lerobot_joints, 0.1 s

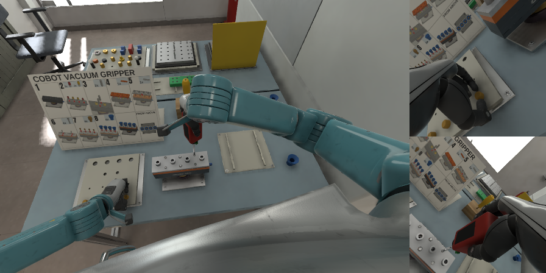R joints 46 24 -59 127 19 -109 68, 397 -78 263, 0 1 -100, 100 -3 0, 34, tips 6 21 123, 25 67 125, 8 73 125. L joints 31 48 -84 108 -3 -53 80, 347 189 13, 0 0 -100, -98 17 0, 11, tips 18 -28 106, 18 -66 108, 6 -43 74. Torso joints 508. Base. Head -17 56. Camera 88 -21 673, 53 -17 -83, -30 -96 0
{"right_j1.pos": 45.9, "right_j2.pos": 23.6, "right_j3.pos": -59.1, "right_j4.pos": 127.0, "right_j5.pos": 19.4, "right_j6.pos": -109.4, "right_j7.pos": 68.5, "right_grip.pos": 36, "right_thumb_x.pos": 5.7, "right_thumb_y.pos": 20.8, "right_thumb_z.pos": 123.2, "right_index_x.pos": 24.9, "right_index_y.pos": 67.3, "right_index_z.pos": 124.6, "right_middle_x.pos": 7.9, "right_middle_y.pos": 72.8, "right_middle_z.pos": 125.4, "left_j1.pos": 31.3, "left_j2.pos": 48.2, "left_j3.pos": -84.5, "left_j4.pos": 107.7, "left_j5.pos": -2.7, "left_j6.pos": -53.3, "left_j7.pos": 79.7, "left_grip.pos": 12, "left_thumb_x.pos": 17.8, "left_thumb_y.pos": -28.5, "left_thumb_z.pos": 106.0, "left_index_x.pos": 17.6, "left_index_y.pos": -66.0, "left_index_z.pos": 108.1, "left_middle_x.pos": 6.1, "left_middle_y.pos": -43.2, "left_middle_z.pos": 74.0, "t1.pos": 507.8, "forward.pos": 0.0, "left.pos": 0.0, "turn_left.pos": 0.0, "pan.pos": -17.2, "tilt.pos": 56.0}

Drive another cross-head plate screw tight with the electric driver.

{"right_j1.pos": 46.3, "right_j2.pos": 25.7, "right_j3.pos": -57.8, "right_j4.pos": 128.0, "right_j5.pos": 23.2, "right_j6.pos": -105.9, "right_j7.pos": 63.9, "right_grip.pos": 21, "right_thumb_x.pos": 30.7, "right_thumb_y.pos": 64.3, "right_thumb_z.pos": 104.7, "right_index_x.pos": 21.2, "right_index_y.pos": 50.6, "right_index_z.pos": 119.4, "right_middle_x.pos": 5.6, "right_middle_y.pos": 48.6, "right_middle_z.pos": 115.7, "left_j1.pos": 31.2, "left_j2.pos": 48.3, "left_j3.pos": -84.5, "left_j4.pos": 107.9, "left_j5.pos": -2.8, "left_j6.pos": -53.3, "left_j7.pos": 79.8, "left_grip.pos": 12, "left_thumb_x.pos": 18.0, "left_thumb_y.pos": -27.6, "left_thumb_z.pos": 106.9, "left_index_x.pos": 16.9, "left_index_y.pos": -65.5, "left_index_z.pos": 108.4, "left_middle_x.pos": 5.8, "left_middle_y.pos": -43.4, "left_middle_z.pos": 73.3, "t1.pos": 507.7, "forward.pos": 0.0, "left.pos": 0.0, "turn_left.pos": 0.0, "pan.pos": -17.1, "tilt.pos": 55.9}
